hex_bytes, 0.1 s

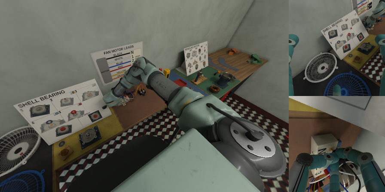R -233 619 525, -15 76 63, -18 -65 74, 0, tips 0 -4 139, 9 0 144, -10 0 144. L -567 300 -136, 2 25 97, 98 -21 3, 142, tips 0 82 147, 71 -41 147, -71 -41 147. Base. Head -33 48. Camera 676, 0 74 68, 100 0 0

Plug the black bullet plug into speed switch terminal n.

8007E580F800800800D368008008008008008008008008008008027FB800800800000800800800800800800800800800800800800800800
